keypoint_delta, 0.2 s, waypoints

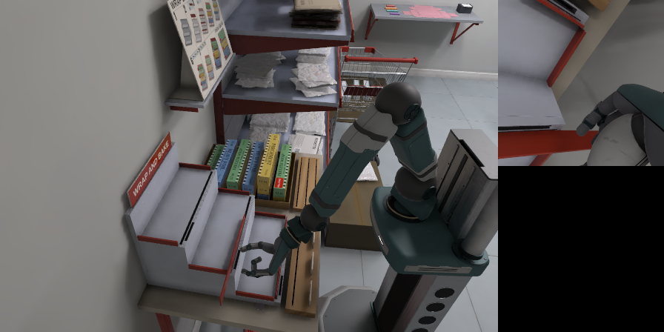R -16 820 598, -96 23 16, 5 69 -72, 28, tips 15 17 124, 15 77 125, 6 44 74. Base. Camera 1845, 0 62 78, 100 1 0

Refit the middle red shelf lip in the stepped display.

R488474496523542540514531520t499499500i500500500m500500500 B500500500
